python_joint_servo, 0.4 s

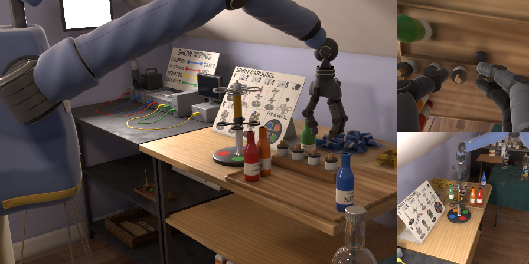R joints 117 7 -135 69 -59 40 -145, 954 -58 150, -2 1 -100, 46 -89 -2, 46, tips 0 -35 177, 15 33 178, -15 34 178. Torso joints 580. Base. Camera 169 -1652 663, 22 94 -27, 97 -24 -6
arm.servo_j([2.039, 0.124, -2.356, 1.205, -1.038, 0.697, -2.539])
arm.gripper.move(0.046)
arm.move_thumb(0.000, -0.035, 0.177)
arm.move_index(0.015, 0.033, 0.178)
arm.move_middle(-0.015, 0.034, 0.178)
torso.move(0.580)
base.move(0.000, 0.000, 0.000)

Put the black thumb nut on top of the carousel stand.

arm.servo_j([1.961, 0.134, -2.427, 1.154, -0.950, 0.660, -2.672])
arm.move_middle(-0.015, 0.033, 0.178)
